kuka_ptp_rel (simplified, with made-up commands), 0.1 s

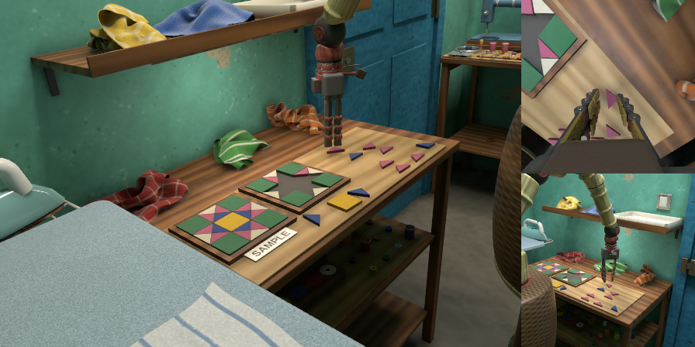R joints -4 36 32 79 1 33 -54, 651 43 819, 0 1 -100, 83 -55 -1, 35. Torso joints 261. Camera -150 893 1273, 72 -54 -43, -63 -77 -9

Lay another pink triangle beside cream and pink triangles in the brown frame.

PTP_REL {A1 0.24, A2 -0.15, A3 0.08, A4 0.14, A5 -0.15, A6 -0.17, A7 -1.26}
